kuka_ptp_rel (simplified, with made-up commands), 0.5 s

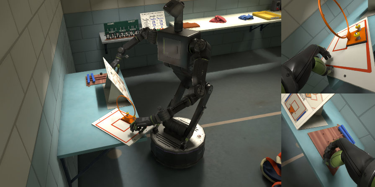R joints 103 129 -132 85 125 -33 -66, 144 -640 730, 0 0 -100, 100 -6 0, 17, tips 15 30 124, 24 61 125, 6 63 125, -10 41 59, -21 40 53. L joints 39 21 -30 54 88 -45 -68, 630 137 739, 27 -31 -91, -57 71 -41, 30, tips 15 -25 124, 24 -69 125, 6 -70 125, -10 -40 66, -22 -39 59. Torso joints 380. Base. Camera 1428 1037 1724, -59 -62 -51, -70 71 -6

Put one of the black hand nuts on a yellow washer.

R: PTP_REL {A1 -10.46, A2 2.44, A3 10.82, A4 9.87, A5 -2.70, A6 -1.01, A7 5.13}
R: GRIP(1.5)
R: SET_ring({ring_x 0.1, ring_y 0.7, ring_z -1.2})
R: SET_little({little_x -0.4, little_y 0.9, little_z -1.7})
L: GRIP(41.5)
